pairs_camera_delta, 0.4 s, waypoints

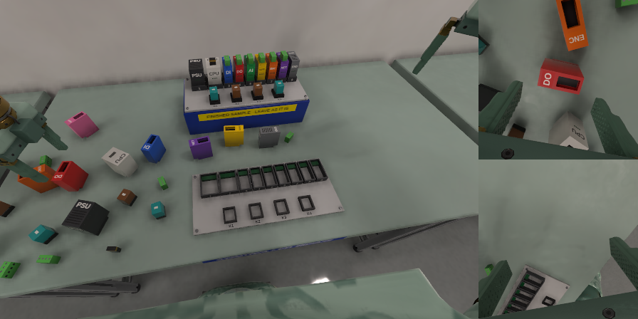R 421 -162 381, -1 57 82, 79 51 -35, 110. L -426 3 437, 0 58 81, -4 -81 58, 78. Base. Head -7 55. Camera 470, 0 -57 -82

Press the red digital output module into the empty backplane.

R: position x=+0 y=+0 z=+0 rotation rx=+0.0 ry=+0.0 rz=-0.1 | L: position x=-6 y=+4 z=+8 rotation rx=+0.1 ry=+0.2 rz=+0.2 | base forward=+0 left=+0 turn_left=+0.0
